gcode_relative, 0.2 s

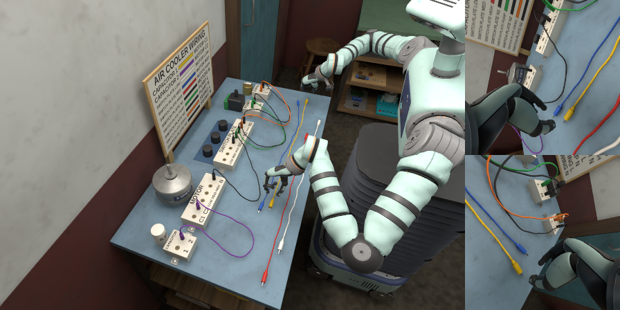R 433 -293 832, -10 -38 -92, 99 -1 -10, 12, tips 12 22 104, 13 57 105, 6 36 62. L 438 309 832, -5 37 -93, -100 0 5, 12, tips 12 -22 104, 13 -57 105, 5 -36 63. Base. Camera 361 841 1581, 25 -63 -74, -93 -36 -2

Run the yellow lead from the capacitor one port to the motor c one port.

T1 G91 G1 X-0.1 Y0.1 Z-1.1 A-0.7 B-0.1 C0.0 S12.0
T2 G91 G1 X-0.1 Y-0.4 Z-1.2 A0.7 B-0.1 C0.0 S11.7
